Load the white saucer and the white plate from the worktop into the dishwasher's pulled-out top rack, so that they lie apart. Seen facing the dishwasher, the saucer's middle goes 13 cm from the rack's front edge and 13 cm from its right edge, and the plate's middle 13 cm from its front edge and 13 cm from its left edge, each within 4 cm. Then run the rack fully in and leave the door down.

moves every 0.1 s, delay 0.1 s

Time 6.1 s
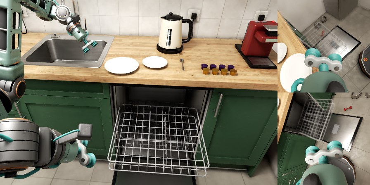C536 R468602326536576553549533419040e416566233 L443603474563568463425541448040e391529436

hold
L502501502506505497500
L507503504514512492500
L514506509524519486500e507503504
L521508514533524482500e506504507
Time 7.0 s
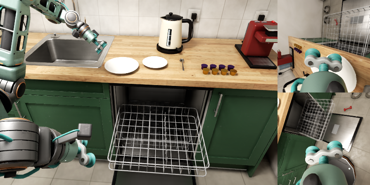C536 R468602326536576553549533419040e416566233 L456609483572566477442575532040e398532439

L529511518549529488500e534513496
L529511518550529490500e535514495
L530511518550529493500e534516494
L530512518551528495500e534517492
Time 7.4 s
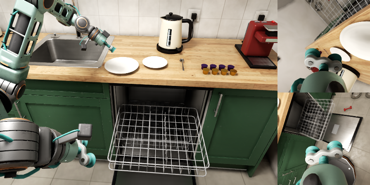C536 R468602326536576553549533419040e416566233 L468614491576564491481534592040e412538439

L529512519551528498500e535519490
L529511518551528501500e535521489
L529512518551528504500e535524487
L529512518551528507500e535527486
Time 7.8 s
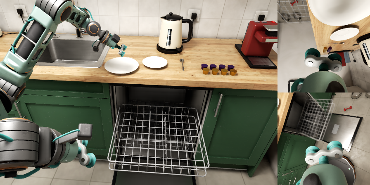C536 R468602327536576553549533419040e416566233 L481619499577564507523463590040e426546436

L530512518550529510500e535529485
L530512517549528512500e534532485
L529512518548529515500e532535486
L529512518547529517500e530538487
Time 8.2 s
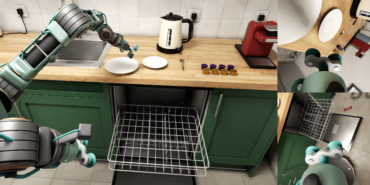C536 R468602327536576553549533419040e416566233 L493624507573565522560424527040e441558431

L529513518546530520500
L529512518544530522500
L529512517540528523500
L528512516535525523500
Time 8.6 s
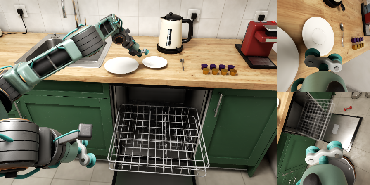C536 R468602326536576553549533419040e416566233 L505629515565567535574454452040e452574427

L523510514529521520500
L516507510521516515500
L508504505513510510500
L503501502
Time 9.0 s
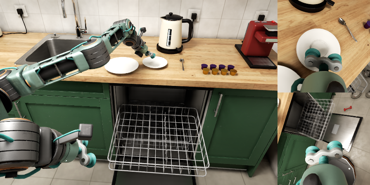C536 R468602327536576553549533419040e416566233 L514632520558569543564494423040e457587429

hold
hold
L500501500500500500460
L501503501499500502500
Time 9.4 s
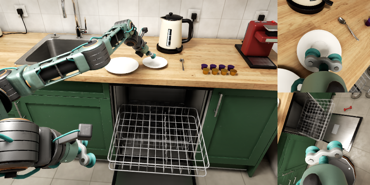C536 R468602326536576553549533419040e416566233 L514632521557569544561500421040e457589429

L503506503497500504500
L506512507493500508500
L508517510491500512500
L507517510491500511500
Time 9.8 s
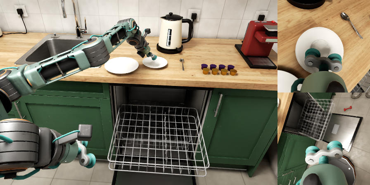C536 R468602326536576553549533419040e416566233 L516636523550577539561500421000e456589435

L506519507492500510500
L506518505493501510500e468516564
L506509506496501507500
L505500509497500503500
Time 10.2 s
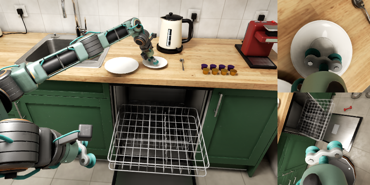C536 R468602326536576553549533419040e416566233 L519644526537588530561501421000e446594459

L504503507497499503500
L503509501496500505500
L502513499497500504500
L501515499497500503500
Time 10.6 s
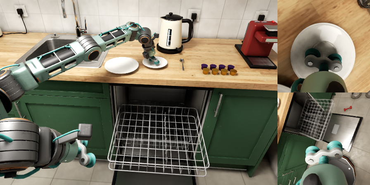C536 R468602326536576553549533419040e416566233 L520646528532591525562500421000e440600469

L500514497497500503500
L499509492497500504500
L499505487497500505500
R500500499 L499504483496500506500
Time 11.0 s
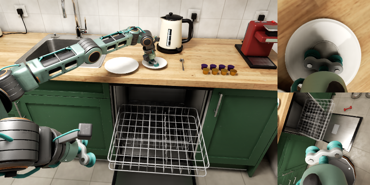C536 R468602327536576553549533419040e416566233 L520651526527594521562500422000e441603469

L499504482496500506500
L498503483496500505500
L498503483496500505500
L498503484496500505500
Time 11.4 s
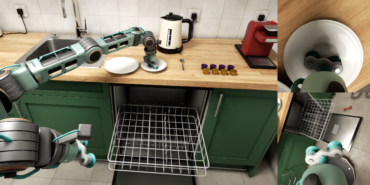C536 R468602326536576553549533419040e416566233 L519652519519597515562500422000e443602466

L499502487497500505500
L500502492498501503500
hold
L500500500500500500500
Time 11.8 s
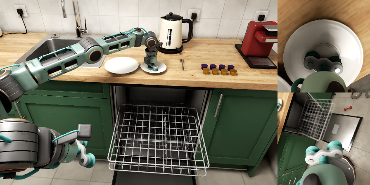C536 R468602326536576553549533419040e416566233 L519652513514598511562500421000e444601464

L500495500501500499500
L500485499502500497500
L501475497504500495500
L500470493505500494500
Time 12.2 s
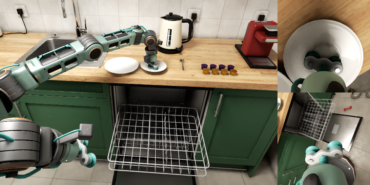C536 R468602327536577553549533419040e416566233 L519648513516598512562500421000e444597464

L499467488506500492500
L498470489506500493500
L498477492504499495500
L499489497502499497500
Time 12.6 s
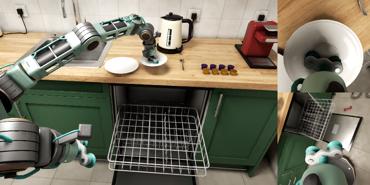C536 R468602326536576553549533419040e416566233 L518636508525595520562500421000e445581453

L501496500502500498500
hold
hold
hold
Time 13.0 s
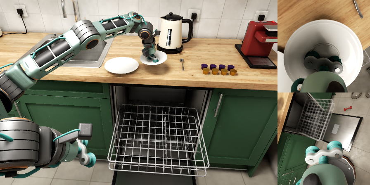C536 R468602327536576553549533419040e416566233 L518635508526594521562500422000e445577449

L500500500
L501500499
L504500494501502498500
L509500487501504496500
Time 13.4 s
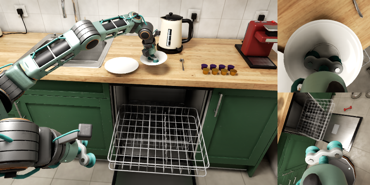C536 R468602327536576553549533419040e416566233 L519635507527594521562500421000e445577449

L517500475502506493500
L523501465503508491500
L527501459504509490500
L528501457504510489500
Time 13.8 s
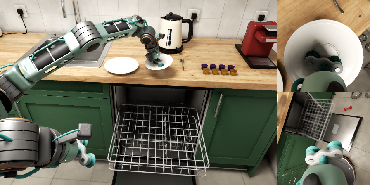C536 R468602327536576553549533419040e416566233 L525635498536591521555497416000e449575439

L528501457504510489500
L527502458503510489500
L527504458503510490500
L527505457504510490500
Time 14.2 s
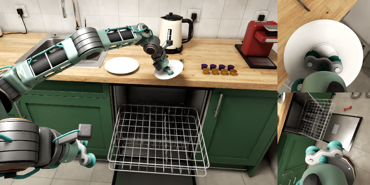C536 R468602326536576553549533419040e416566233 L539636477554582518540494408000e453575423

L527506457504511491500
L526509457503511492500
L526511457503511492500
L524513458504511493500
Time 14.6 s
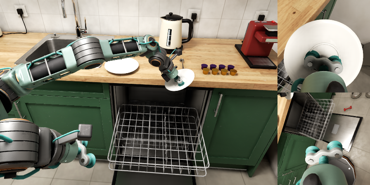C536 R468602326536576553549533419040e416566233 L550640459565575513524496403000e455579412

L522515459504510495500
L520516463503509496500
L515512473502507496500
L508507484501504497500
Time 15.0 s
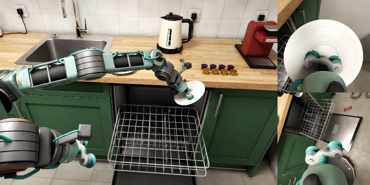C536 R468602326536576553549533419040e416566233 L560646442571570507510500400000e458586404

L503503493
hold
L500499500
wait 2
R500502500 L500501500
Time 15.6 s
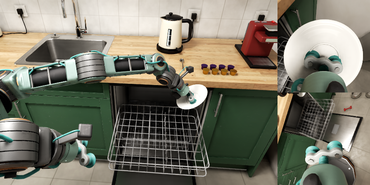C536 R468602326536576553549533419040e416566233 L561647439572569505508500400000e458588403

R500506500e500506500 L500505500e500504502
R500511500e500511500 L500510500e499509502
R500514500e500515500 L500514501e500514501
R500517500e500518500 L500517500e500518500
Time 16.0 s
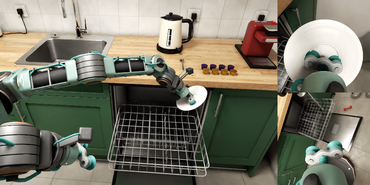C536 R468604326536576553549533419040e416569233 L561649439572569505508500400000e458590403

R500522500e500522500 L500521500e500522500
R500525500e501524500 L500525500e500524499
R500527500e501524499 L500528500e501526499
R500526500e501524499 L500526500e501525499
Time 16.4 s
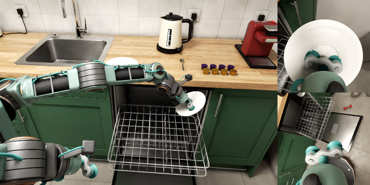C536 R468614326536576553549533419040e416578233 L561659439572569505508500400000e458599403

R500524500e501523500 L500523500e500523499
R500522500e500521500 L500520500e500521499
R499522500e500521500 L499521500e500522499
R500522500e500522500 L500521500e500522499
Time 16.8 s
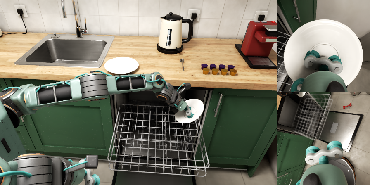C536 R468624326536576553549533419040e416588233 L561670439572569506508500400000e458609403

R500521500e500522500 L500520500e500522500
R500521500e500522500 L500520500e500522500
R500521501e500522500 L500521500e500522500
R500522501e500522500 L500522500e500523500
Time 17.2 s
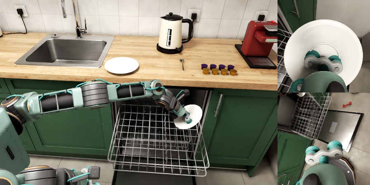C536 R468634326536576553549533419040e416597233 L561679439572569505508500400000e458619403

R500523500e500523500 L500523500e500523499
R500523500e500523499 L500523500e500523499
R500523500e501523500 L500522500e500523499
R499523500e500523500 L500522500e500523499
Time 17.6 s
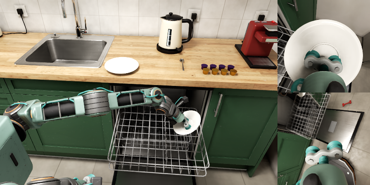C536 R468644326536576553549533419040e416607233 L561689439572569505508500400000e458629403

R499523500e500523500 L500522500e500523499
R500522500e500522500 L499521500e500522499
R500521500e500522500 L499520500e500522500
R500522500e500522500 L500521500e500523500
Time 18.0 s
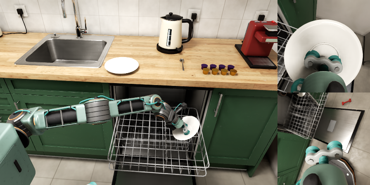C536 R468652326536576553549533419040e416617233 L561698439572569505508500400000e458639403

R500523500e500523500 L500523501e500524500
R500523500e500523500 L500524501e500524500
R500523500e501523500 L500523500e500523500
R500522500e500522500 L500521500e500522499
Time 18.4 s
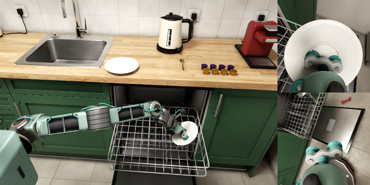C536 R468663326536576553549533419040e416627233 L561709440572569505508500400000e458648403

R500522500e500522500 L500521500e500522499
R500521500e500522500 L500520500e500522499
R500518500e500521501 L500517500e500520500
R500514500e499517501 L500513500e499517500
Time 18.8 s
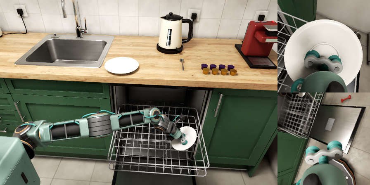C536 R468673326536576553549533419040e416637233 L561718440572569506508500400000e458658403

R499509501e499511501 L499509500e501511500
R499505501e500506500 L499505500e501506500
L500502500e502503500
hold
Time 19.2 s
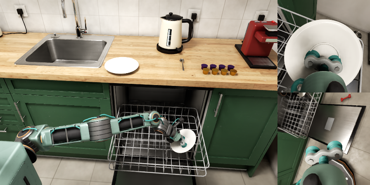C536 R468677326536576553549533419040e415642233 L561723440572569505508500400000e458663403

hold
hold
L499505500500500502500
L499510499500500506500
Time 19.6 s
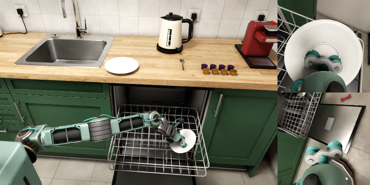C536 R468677326536576553549533419040e416642233 L561723440572569505508500400000e458663403

L500519500500500512500
L500526500499500516500
L498532499499500517500
L498533499499501516500
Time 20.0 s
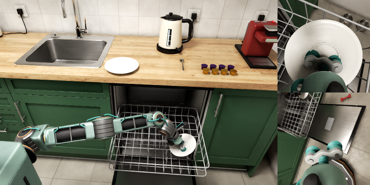C536 R468677326536576553549533419040e416642233 L561732439557582505508500400000e460670412

L498533500499501512500
L498530503499500508500
L498524501499500505500
L499517499500500504500
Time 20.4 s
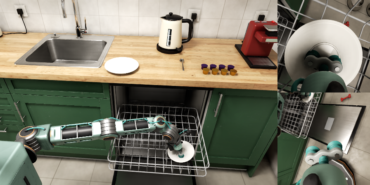C536 R468677327536576553549533419040e416642233 L559746439541591503507500400000e461689428

L500513499501500503500
L500512500500500503530
hold
L501510501
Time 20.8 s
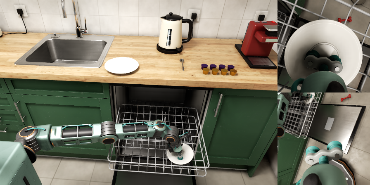C536 R467677326537576553549533419040e416642233 L559749439536593502507500400000e461695428

hold
hold
hold
hold
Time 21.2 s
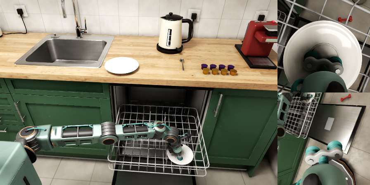C536 R468677326536576553549533419040e416642233 L559751439536593503507500400040e461696428

L500503500
R500496500e500495500 L500498500e500496500
R500488500e500487500 L500490500e500489500
R500479500e500480500 L501482500e500481500
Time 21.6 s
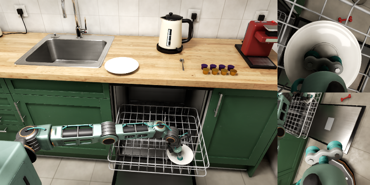C536 R468676326536576553549533419040e416641233 L559750439536593503507500400040e461695428

R500474500e499477501 L500475500e500476500
R500475500e499477501 L500474500e500476500
R500477500e499478501 L500476500e500477500
R500480500e500480500 L500480500e500480500
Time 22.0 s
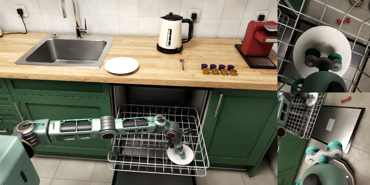C536 R468665326536576553549533419040e415632233 L559740439536593503507500400040e461686428

R500482500e501481500 L500482500e500481500
R500486500e502483499 L500486500e500484499
Re502490499
R500499500 L500499500
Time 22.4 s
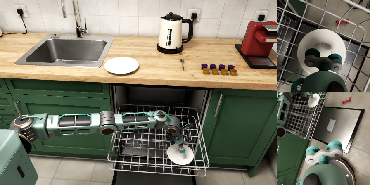C536 R468659326536576553549533419040e415624233 L559733439536593503507500400040e461678428

hold
R500499500
hold
L499498500
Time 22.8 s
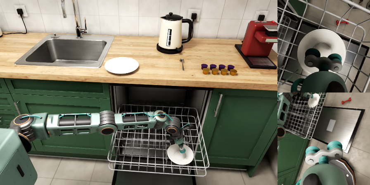C536 R468659326536576553549533419040e416623233 L559733439536593503507500400040e461677428

L496493500501499499500e502477497
L491486502501497499500e503457489
L483472506501494498500e500438474
L477462509501493497500e495430462
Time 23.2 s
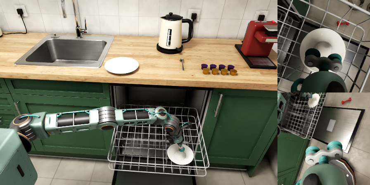C536 R468659326536576553549533419040e416623233 L557729440537593505510501401040e461668426

L473453511501491496500
L471452510502491497500
L471452510502491497500
L471453509502491497500
